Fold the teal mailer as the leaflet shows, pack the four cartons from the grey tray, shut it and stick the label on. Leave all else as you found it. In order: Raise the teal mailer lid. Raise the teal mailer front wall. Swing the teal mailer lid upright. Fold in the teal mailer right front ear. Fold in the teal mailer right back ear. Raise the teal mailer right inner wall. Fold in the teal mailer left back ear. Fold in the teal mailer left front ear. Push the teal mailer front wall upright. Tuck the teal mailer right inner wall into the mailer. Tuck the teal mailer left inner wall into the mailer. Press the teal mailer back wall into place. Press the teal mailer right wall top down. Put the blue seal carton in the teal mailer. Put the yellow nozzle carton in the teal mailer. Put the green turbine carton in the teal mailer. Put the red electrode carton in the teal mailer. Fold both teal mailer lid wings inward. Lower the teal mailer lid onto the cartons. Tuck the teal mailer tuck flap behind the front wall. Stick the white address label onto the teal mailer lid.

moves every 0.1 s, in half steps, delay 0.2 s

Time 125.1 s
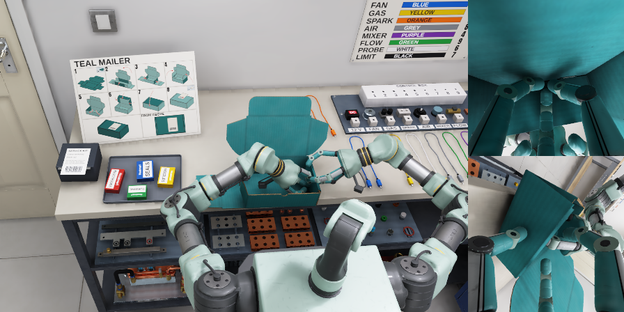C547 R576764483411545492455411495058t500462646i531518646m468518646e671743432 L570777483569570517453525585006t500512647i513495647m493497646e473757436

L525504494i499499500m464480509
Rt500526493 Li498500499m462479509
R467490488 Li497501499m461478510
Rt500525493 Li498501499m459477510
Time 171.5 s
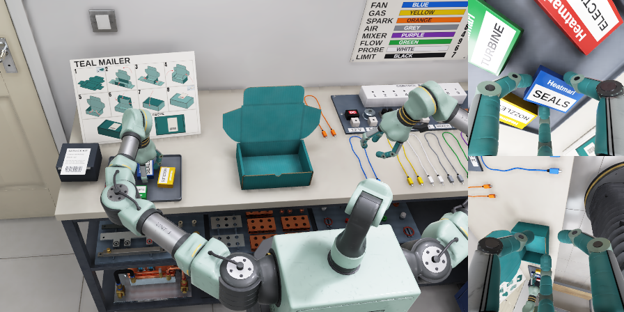C547 R614730483472594521461509408040t500472647i524514647m476514646e688700439 L438781495499600507407497536053t500537646i526485645m469479646e439727420

Lt500489497m510515496
L501476499
L501440499500502500500
L511404500i497502499m510515495
L530384498
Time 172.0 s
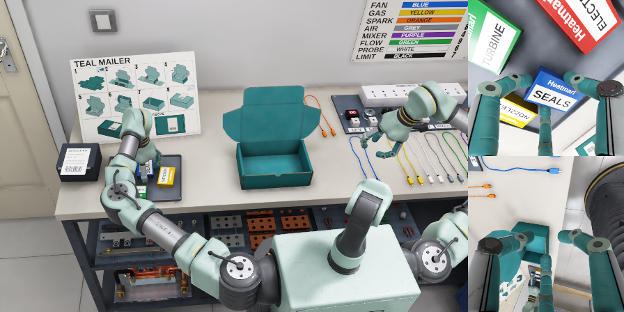C547 R614730483472594521461509408040t500472647i524514647m476514646e688700439 L438780495499600507407497536053t500537646i525485645m468480646e439727421

L566396495
L612426492i498502500m510515496
L648456489499502501500
L670476487
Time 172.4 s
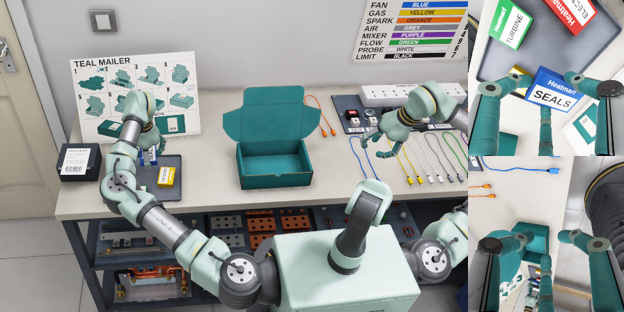C547 R614730483472594521461509408040t500472647i524514647m476514646e688700439 L444763495499600507407497537053t500537646i525485645m468481646e440718421

L675484487500502500500
L678486487i499501500
L677488486e560512565
L677488486499502499500e571508570
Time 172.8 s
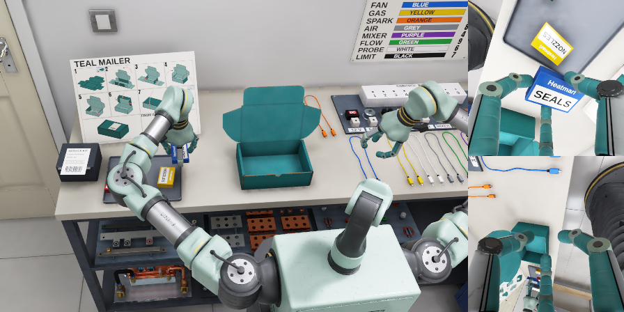C547 R615730483472594521461509408040t500472647i524514647m476514646e688700439 L471759494498600507408496538054t500537646i525485645m467481646e444715426

L677488488i500502499m512514495
L677488491
L677490497
L675494510501502499500
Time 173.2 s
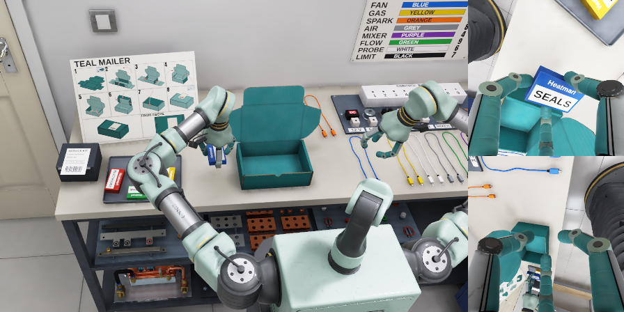C547 R615730483472594521461509408040t500472647i524514647m476514646e688700439 L501757492498600507408496539054t500537646i525485645m467481646e454716436

L671498528
L667504544
L659514558t499488497i499500500
L648526567
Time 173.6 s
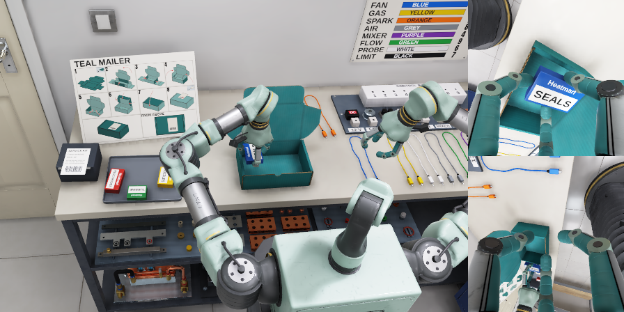C547 R615730483472594521461509408040t500472647i524514647m476514646e688700439 L530756495498600507408496539054t500537646i526486645m467481646e474715449

L614528556e635518528
L567520535
hold
hold
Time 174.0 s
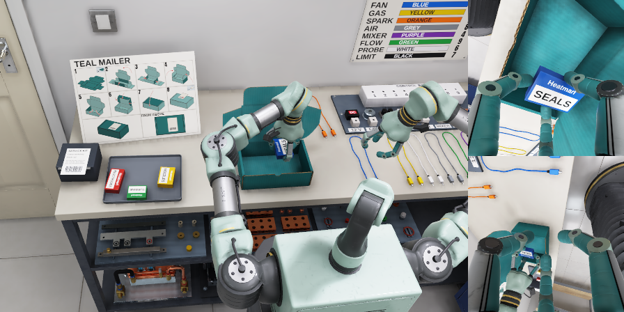C547 R615730483472594521461509408040t500472647i524514647m476514646e688700439 L554761505498600506408496539054t500537646i526485645m467481646e499716457

hold
hold
hold
hold
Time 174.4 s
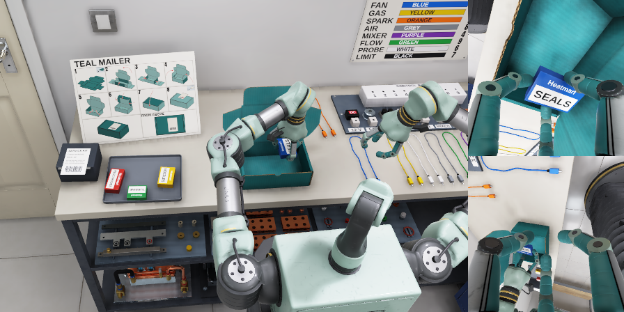C547 R615730483472594521462509408040t500472647i524514647m476514646e688700439 L555761506499600507408496539054t500537646i526485645m467481646e504717457

L499522504
L496546510
L496566510i500500501
L497570509e504540501
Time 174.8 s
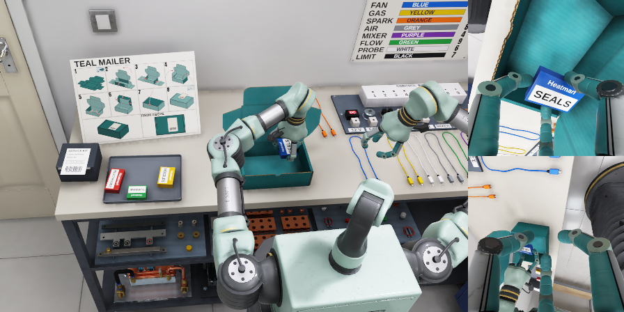C547 R615730483472593521461509408040t500472647i524514647m476514646e688700439 L556763507499600507408496539054t500537646i526485645m467481646e504717457

L499570501
L499568499i492505496m513512496
L499556496
L497542497i497502498m512514495
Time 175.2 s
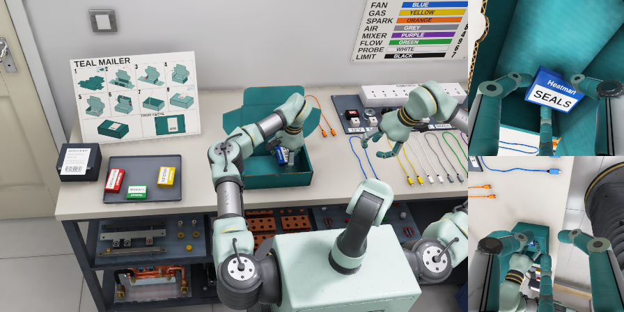C547 R615730483472594521461509408040t500472647i524514647m476514646e688700439 L556775509499600507408496539054t500537646i526485646m467481646e504724458

L497522497
hold
hold
Lt500491498i498501500m509509497
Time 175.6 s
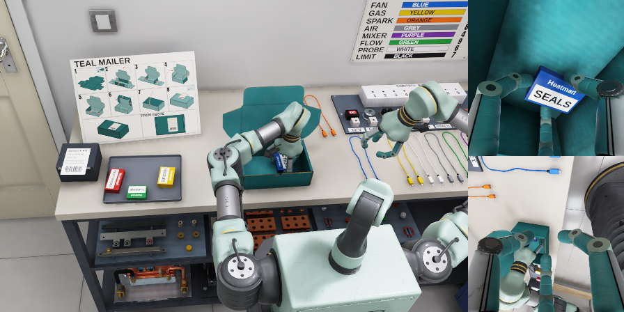C547 R615730483472594521461509408040t500472647i524514647m476514646e688700439 L555782508499600507408496539053t500537646i525486645m468481646e504730457

Lt500497499i499500500m503504499
Lt500501500i501500500m499500500
Lt500502500i502499500m498499500
L499500499t500503500i503498500m497499500
L499500499t500504500i504498500m497499500
Lt500508500i511494501m494497500
Lt500504500i511493501m496498500
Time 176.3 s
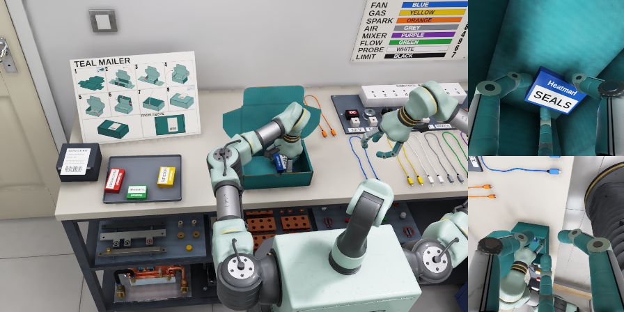C547 R615730483472594521461509408040t500472647i524514647m476514646e688700439 L555782508499600507408496539058t500540646i527485645m465479646e503730457

Lt500502500i513492501
Li511493501
Li510494501
Li509495502
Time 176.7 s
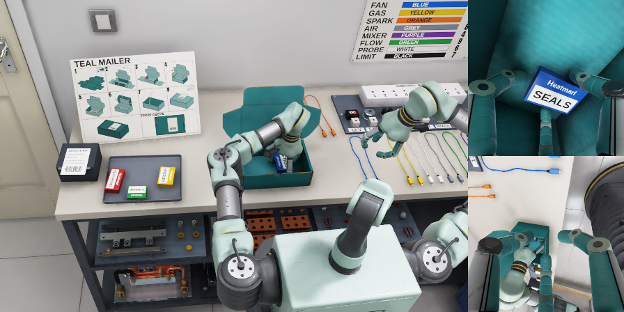C547 R615730483472594521461509408040t500472647i524514647m476514646e688700439 L555782509499600507408496539071t500546646i535480645m461477646e504730457

Li508495502
hold
L500496494
L500466492
L498430490i505497501
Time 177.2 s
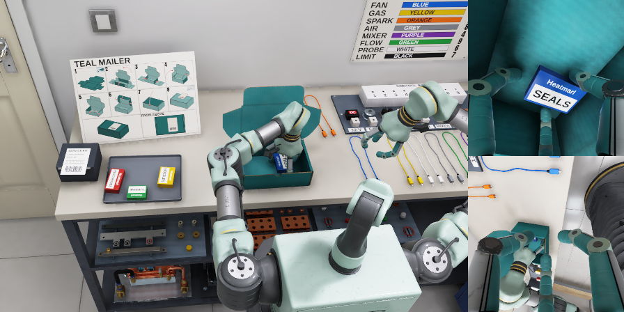C547 R615730483472594521461509408040t500472647i524514647m476514646e688700439 L555782509499600507408496539076t500545646i540477646m461477646e504730457

L498398490i498501500
L494388486i495503499
L463396472i494503499
L423410458
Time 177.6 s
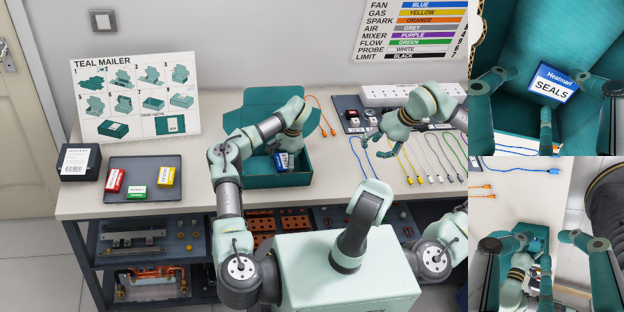C547 R615730483472594521461509408040t500472647i524514647m476514646e688700439 L555773508499600507408496539080t500545646i545474647m461477646e503724457

L379436446i498501500
L350458436i499501500
L333478436497502500500e344502442
L326488441497506500500
